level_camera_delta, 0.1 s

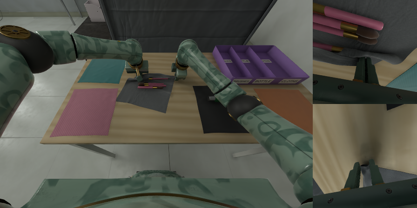R 120 440 476, -2 94 34, 0 34 -94, 22. L -96 440 481, 0 94 34, -100 0 0, 3. Base. Head 0 57. Camera 464, 0 84 54, 100 0 0

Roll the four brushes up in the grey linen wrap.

R501484498498500500500 L500500500500500500501 B500500500 E499500
